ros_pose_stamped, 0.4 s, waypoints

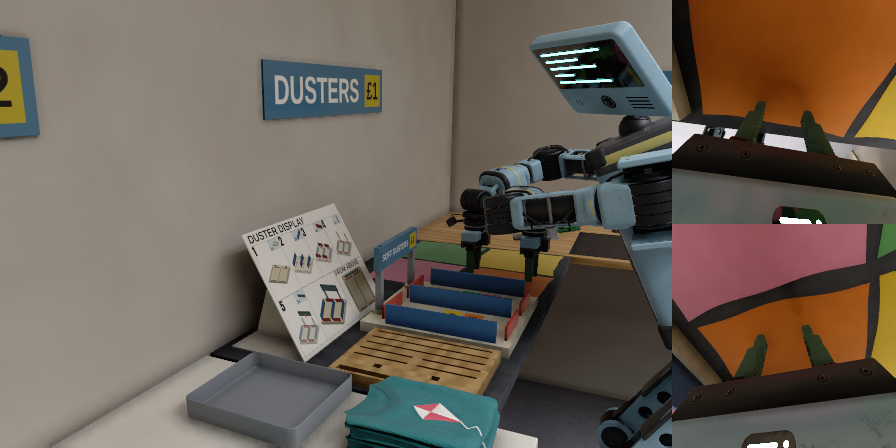R 516 -186 37, -1 0 -100, -6 -100 0, 50. L 345 -176 39, 0 -1 -100, -5 -100 1, 50. Base. Camera 79 1514 551, 46 -86 -21, -88 -47 -1
right_pose: {position: {x: 0.5164, y: -0.1860, z: 0.0366}, orientation: {x: -1.000, y: 0.028, z: 0.003, w: 0.001}}
right_gripper: {position: 0.0498}
left_pose: {position: {x: 0.3445, y: -0.1756, z: 0.0394}, orientation: {x: 1.000, y: -0.026, z: -0.002, w: 0.003}}
left_gripper: {position: 0.0503}
base: {forward: 0.0000, left: 0.0000, turn_left: 0.000}

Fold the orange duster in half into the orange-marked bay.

right_pose: {position: {x: 0.5154, y: -0.1845, z: 0.0127}, orientation: {x: -1.000, y: 0.028, z: 0.003, w: 0.001}}
left_pose: {position: {x: 0.3443, y: -0.1767, z: 0.0138}, orientation: {x: 1.000, y: -0.026, z: -0.002, w: 0.003}}
base: {forward: 0.0001, left: 0.0001, turn_left: 0.000}
